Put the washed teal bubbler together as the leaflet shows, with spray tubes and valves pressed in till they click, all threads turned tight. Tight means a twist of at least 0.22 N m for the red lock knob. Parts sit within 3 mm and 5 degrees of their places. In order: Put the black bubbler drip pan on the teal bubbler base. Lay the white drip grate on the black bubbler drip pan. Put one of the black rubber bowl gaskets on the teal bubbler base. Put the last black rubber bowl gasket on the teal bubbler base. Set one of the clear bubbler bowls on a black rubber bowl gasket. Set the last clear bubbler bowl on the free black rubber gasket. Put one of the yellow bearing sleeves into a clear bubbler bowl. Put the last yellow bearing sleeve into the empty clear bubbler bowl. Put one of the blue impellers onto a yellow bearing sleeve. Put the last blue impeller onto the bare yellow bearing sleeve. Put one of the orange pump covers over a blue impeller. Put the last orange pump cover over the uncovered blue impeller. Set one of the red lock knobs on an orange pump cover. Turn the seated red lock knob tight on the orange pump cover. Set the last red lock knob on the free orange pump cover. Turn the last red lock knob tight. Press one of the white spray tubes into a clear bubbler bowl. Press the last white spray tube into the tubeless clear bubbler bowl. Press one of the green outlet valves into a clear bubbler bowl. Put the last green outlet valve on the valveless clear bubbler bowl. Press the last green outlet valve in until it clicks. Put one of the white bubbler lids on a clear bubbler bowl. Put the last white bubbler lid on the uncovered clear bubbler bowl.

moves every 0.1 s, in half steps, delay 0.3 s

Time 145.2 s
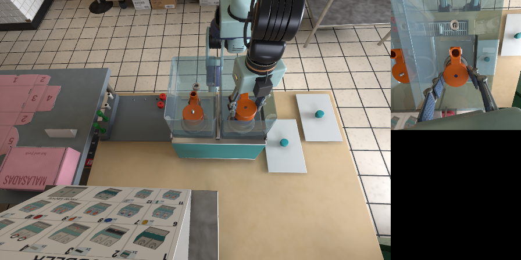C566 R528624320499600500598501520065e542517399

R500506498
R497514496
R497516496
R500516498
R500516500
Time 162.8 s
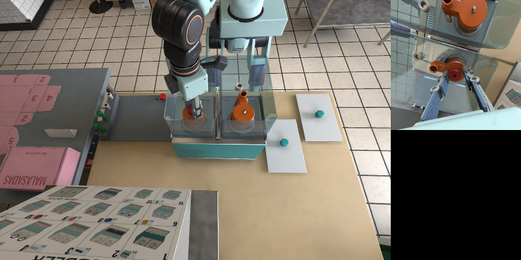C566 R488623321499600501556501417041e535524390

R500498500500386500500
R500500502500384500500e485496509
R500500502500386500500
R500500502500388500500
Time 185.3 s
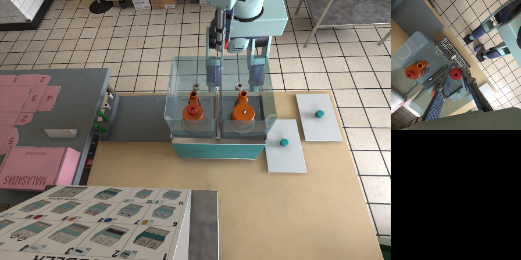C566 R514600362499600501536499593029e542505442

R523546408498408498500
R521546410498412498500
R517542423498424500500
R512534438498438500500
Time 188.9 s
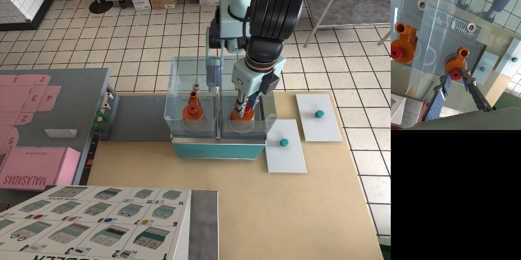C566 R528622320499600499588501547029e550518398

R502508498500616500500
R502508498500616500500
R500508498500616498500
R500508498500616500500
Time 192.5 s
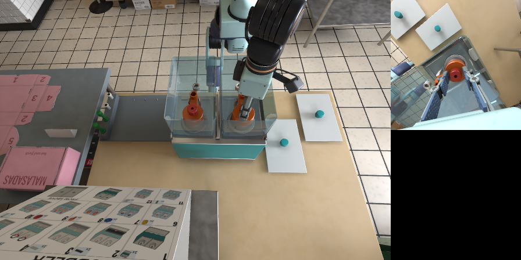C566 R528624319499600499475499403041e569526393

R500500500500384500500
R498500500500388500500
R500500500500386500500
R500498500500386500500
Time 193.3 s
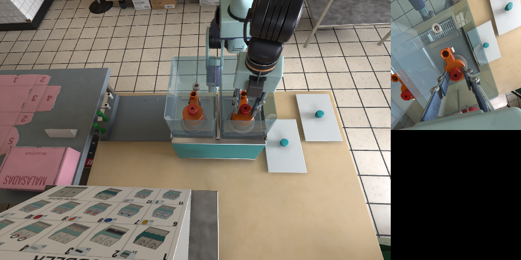C566 R528623319499600499599501489041e555519397

R500498502500386500500
R500498500500386500500
R500500500500384500500
R498502500500386500500
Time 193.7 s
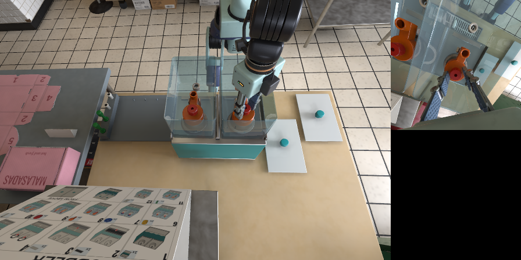C566 R528623319500600499574501567041e550518398

R498500500500388500500
R500500500500386500500
R500500502500386500500e488500500
R500500502500386500500
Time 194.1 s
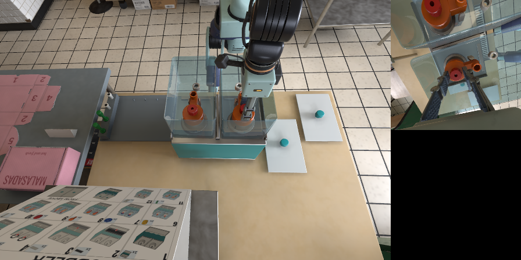C566 R528623319500600500496500600041e544517399

R500500500500384500500
R498500500500394500500
R500500500500434500500
R500500500500476500500
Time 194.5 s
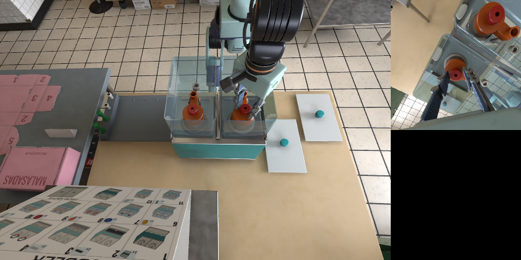C566 R528623320500600500422499563041e541517399

hold
R500500500
R500500500500502500460
hold
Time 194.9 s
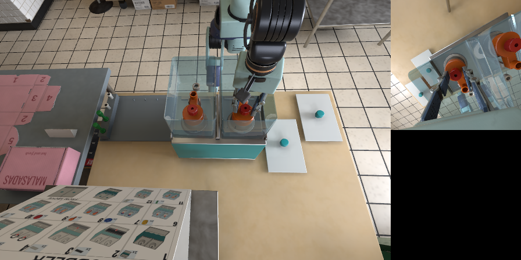C566 R528623320499600500404499527041e538517399

R500500500
hold
hold
hold
R500500500500508500500
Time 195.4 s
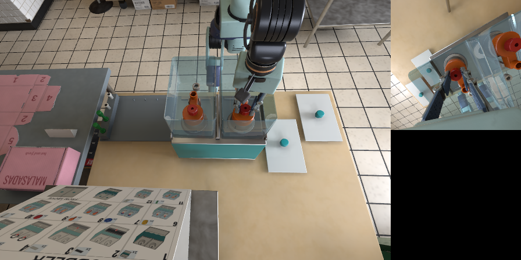C566 R528623319499600500404499527030e538517399

R500500500500548500500
R500500500500590500500
R500500500500610500500
R500500500500614500500
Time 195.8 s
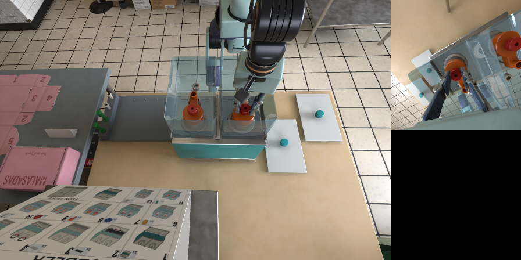C566 R528623319499600500404499529029e538517399

R500500500500612500500
R500500500500614500500e528502497
R502500500500616500500
R502500498500612500500
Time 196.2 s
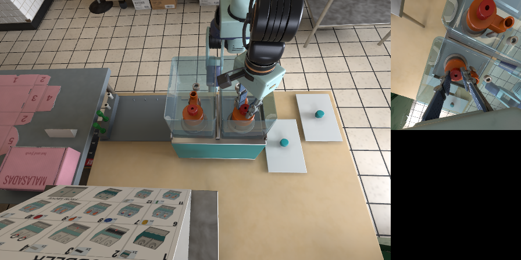C566 R528623319500600500442500581029e541517399

R502500498500614500500
R502500498500614500500
R502500498500616500500
R502500498500614500500
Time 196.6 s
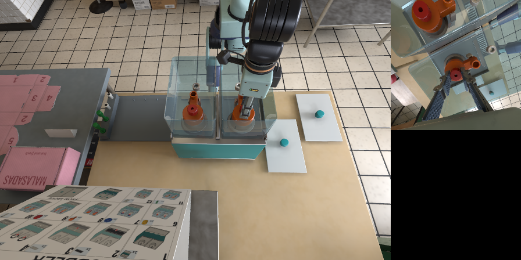C566 R528623320500600500533500594029e546518398

R502500498500614500500e531506494
R502500498500614500500
R502500498500616500500
R499500496500612500500
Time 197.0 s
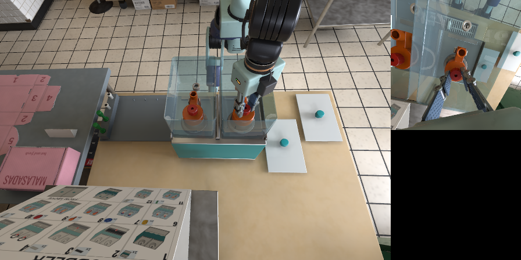C566 R528623320500600499593501537029e551518398

R499500496500614500500
R499500496500614500500e533514490
R500500498500616500500
R500502498500614500500
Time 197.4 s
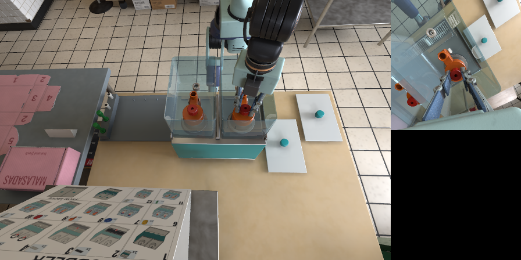C566 R528623320499600499589500454029e557520397

R500502498500612500500
R500502498500614500500e538522486
R500502498500612500500
R502502498500612500500
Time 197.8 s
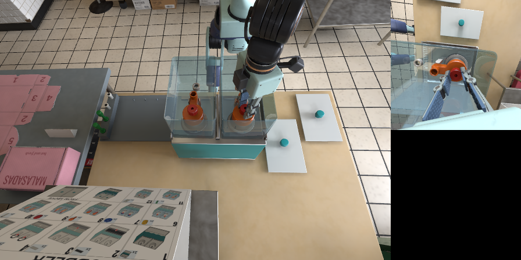C566 R528623320498600499522500403029e564523395

R502502498500616500500
R502502498500614500500e537530482
R502502498500614500500
R502502498500616500500
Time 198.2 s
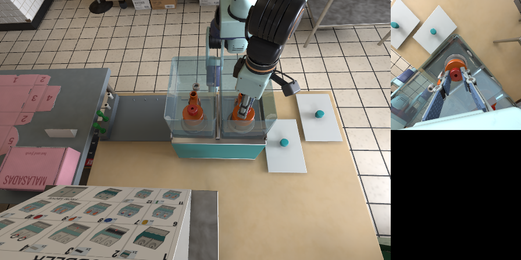C566 R528623320498600500441499419029e572527392

R502502498500612500500
R502502498500606498500e529536482
R502502498500568498500
hold
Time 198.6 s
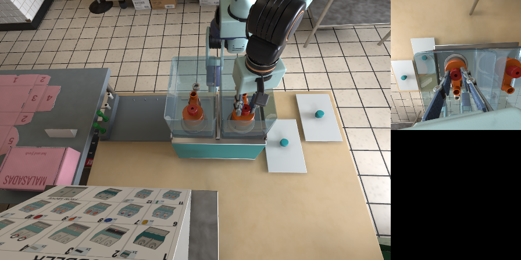C566 R528623320498600500402499482029e579533389

hold
hold
R502502498500500498512
hold
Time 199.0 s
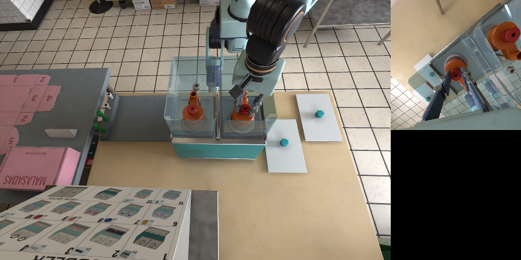C566 R528623320499600500409499542029e583538387

hold
hold
R500500500500474500500
R500500500500428500500
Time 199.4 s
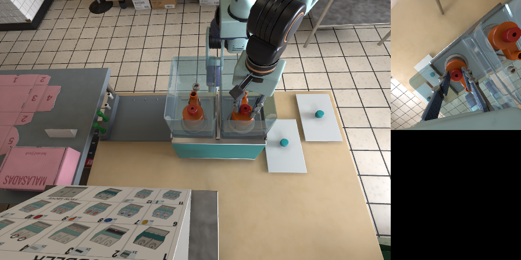C566 R528624319499600500409499542041e583538387

R498500500500396500500
R498498500500388502500
R500498500500386502500
R500500500500386500500
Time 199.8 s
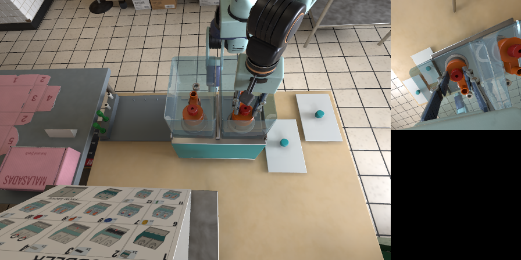C566 R528624319499600500400499508041e581536388

R498500500500388500500e470474514
R500500500500388500500
R502500500500388500500
R498500500500386500500
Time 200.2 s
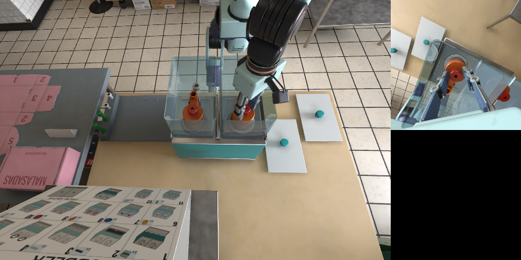C566 R528624319498600500429499429041e574529391

R498498502500386500500
R500498500500386500500e470484512
R502498500500386498500
R502500500500386498500
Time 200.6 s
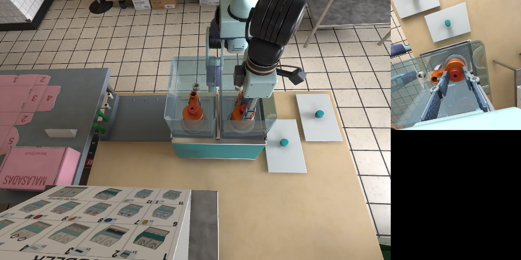C566 R528624319498600500506500400041e566524394

R498500500500386500500
R500500500500386500500
R500500500500388500500e476494505
R500498500500386500500
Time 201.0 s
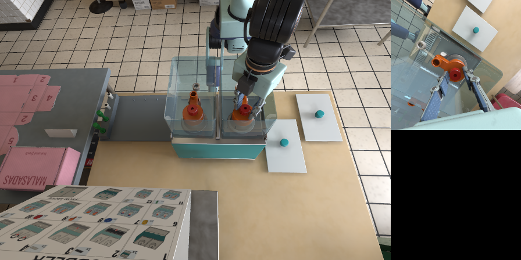C566 R528623319499600499580500440041e559521396

R500498500500386500500
R500500500500388500500
R500502500500386500500
R500500500500386500500
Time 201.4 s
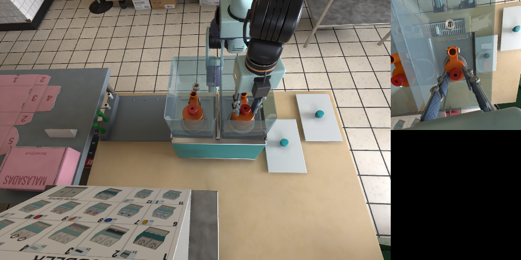C566 R528623319500600499598501521041e553519397

R498498502500386500500
R500500502500386500500e484496503
R500500502500386500500
R500500500500384500500
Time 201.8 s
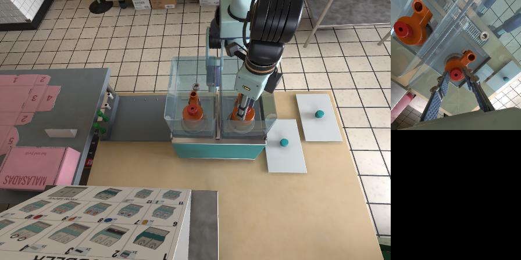C566 R528623319500600500549500587041e547518398

R498500500500384500500
R500500500500386500500
R500500500500386500500
R498500500500384500500
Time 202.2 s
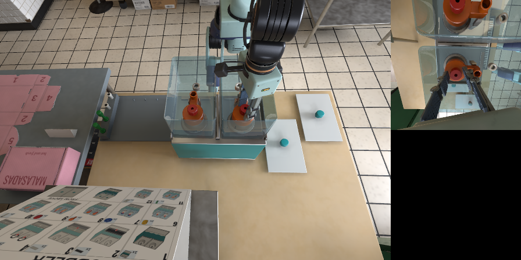C566 R528623319499600500465500594041e543517399

R498500500500410500500
R500500500500458500500
hold
hold
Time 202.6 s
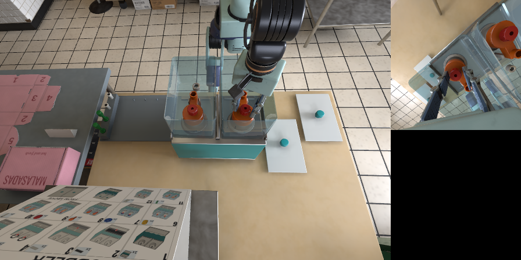C566 R528623319499600500407499537041e538517399

hold
R500500500500500500460
hold
hold
hold
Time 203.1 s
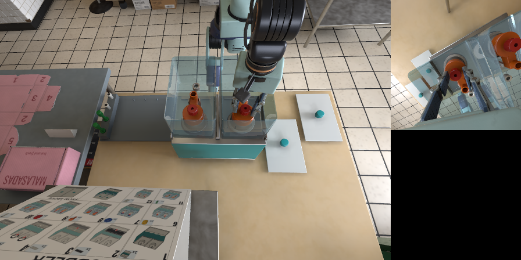C566 R528623319499600500404499527041e537517399

hold
hold
R500500502500526500500e512502498
R500500500500572500500
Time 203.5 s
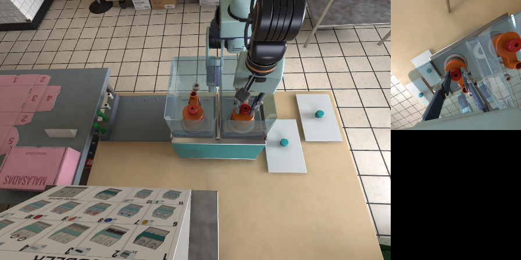C566 R528623319499600500404499527030e537517399

R500500500500604500500
R500500500500612500500
R500500500500616500500
R502500500500612500500
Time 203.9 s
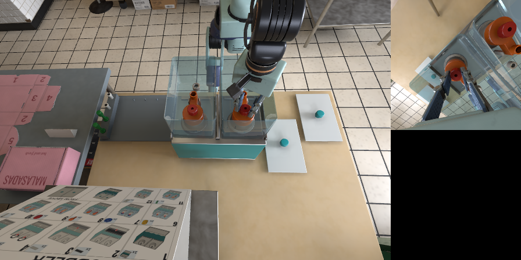C566 R528623319499600500419499558030e539517399

R502500500500612500500
R502500500500614500500e526502497
R502500498500612500500
R502500498500612500500
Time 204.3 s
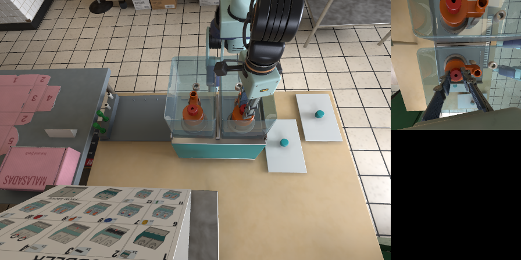C566 R528623319499600500492500600030e543518399

R502500498498616500500
R502500498498614500500
R502500498498612500500e530504496
R501500496500614500500
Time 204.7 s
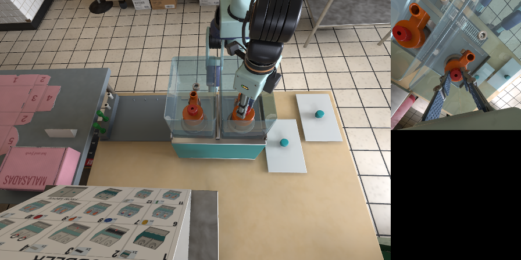C566 R528623320500600500570500571030e548518398

R501500496500616500500
R501500496498616500500
R501500496498614500500
R499500496500614500500e533512491
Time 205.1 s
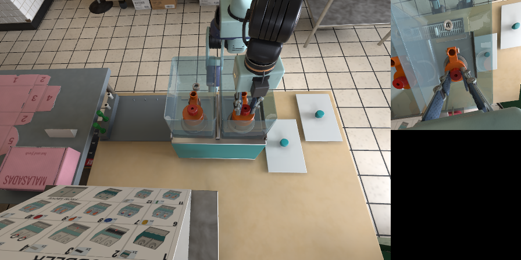C566 R528623320500600500600500495030e554519397

R499500496500614500500
R499500496500614500500
R499500496500612502500
R499500496500614502500
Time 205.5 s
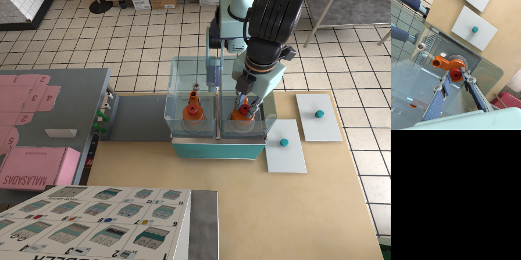C566 R528623320499600499569500428030e560521396

R500500498500614502500e540522488
R500500498500614500500
R500502498500616500500
R500502498500612500500
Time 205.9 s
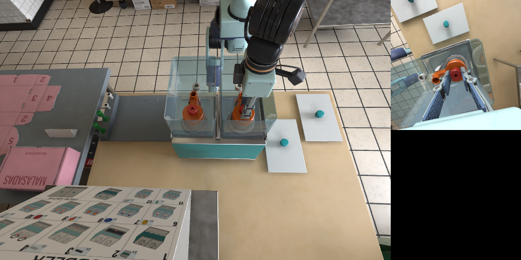C566 R528623320499600499481499402030e566524394

R500502498502612500500e537534482
R502502498502616500500
R502502498502616500500
R502502498500614500500
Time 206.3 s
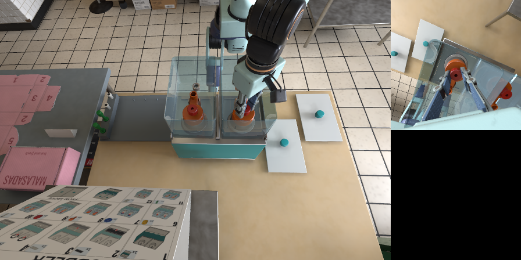C566 R528623320499600500413499451030e574529391

R502502498500588500500
R502502502500544500500
hold
hold
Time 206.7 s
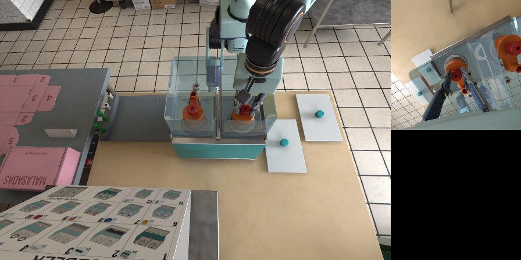C566 R528623319499600500405499531030e581536388

R504502501502502498514
hold
hold
R498500502500502500500
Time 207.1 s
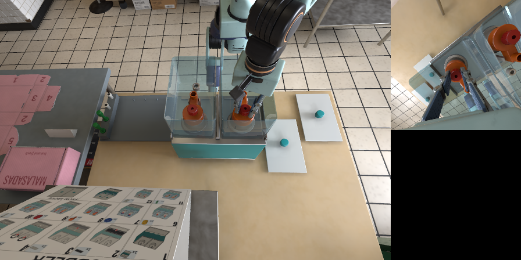C566 R527623319498600500409499541029e582537387

hold
R500500500
hold
hold
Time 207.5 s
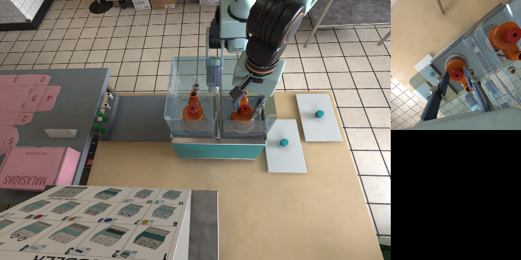C566 R528623320499600500409499542043e582538387

hold
R496476501e503496504
R493448504
R483422509500498500500
R472408512500496500500
R460420516500496500500
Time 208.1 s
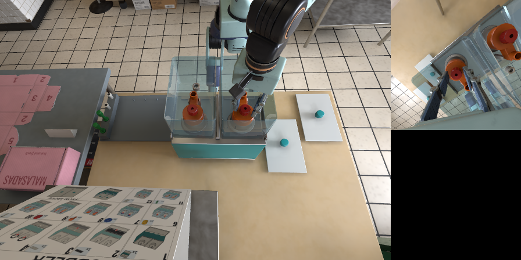C566 R528620320499600500409499542043e582537387

R451440520500494500500
R432464526502492500500
R415484533502492500500
R399498538500490500500e453492489
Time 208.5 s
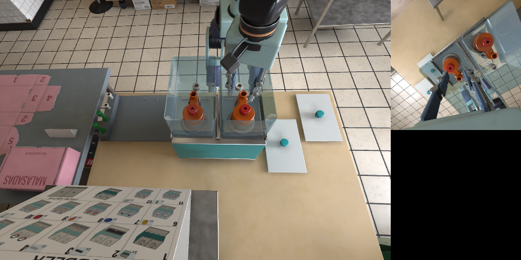C566 R522604322499600500408499540043e578531391

R396500541498488500500
R392500544500488500500
R392500544500490502500
R392500542500490502500
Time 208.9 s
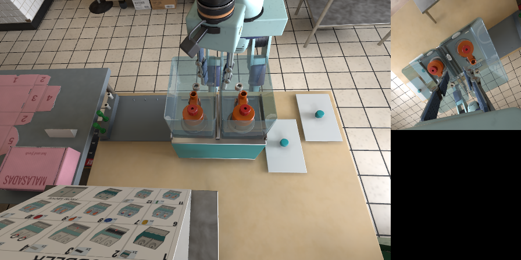C566 R502599330499600500406499533043e568528390

R392498542500488502500
R396502541498488500500
R407510537498490502500
R421528532500492502500
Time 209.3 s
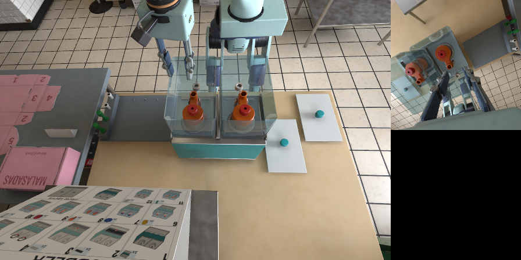C566 R478599339499600501403499525043e554526387

R436550525500494502500e459524478
R441574522498494502500
R443588521498494502500
R440596524500496502500
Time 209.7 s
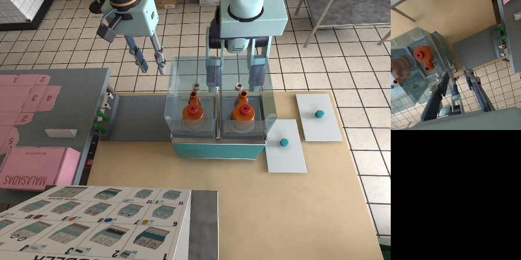C566 R459604347500600501402499517043e540528384

R439598522500496502500
R441596522500494502500
R441596524498494502500
R441594522498494500500
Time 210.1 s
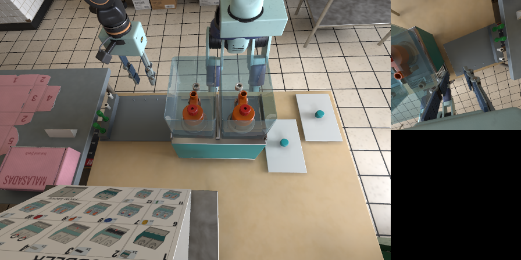C566 R446623352499600501401499514043e530535379

R440594524500494500500e440558483
R439594522500494502500
R445590521498494502500
R454572517498496502500
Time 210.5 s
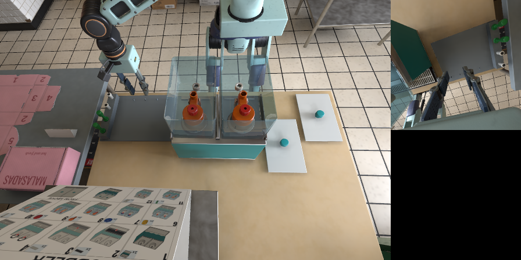C566 R433644357500600501400500509043e517545375

R468552512498496502500
R483526505
hold
R500500500
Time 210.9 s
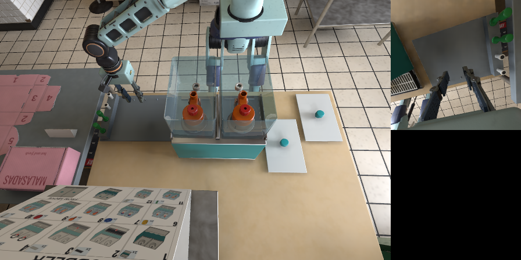C566 R422662361499600501400499505043e504558373

hold
hold
B500496500
B500491500
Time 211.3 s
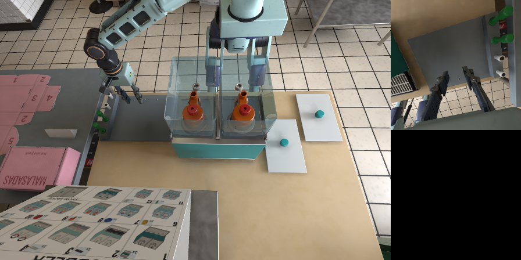C566 R421664362499600500400499504043e502560373

B500484499
B500478499
B500473499
B499470499
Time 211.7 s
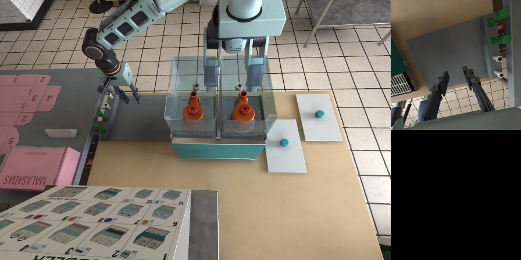C566 R418664362498600500400498504043e500560373

B499468499
B500465499
B500465499
B500467499
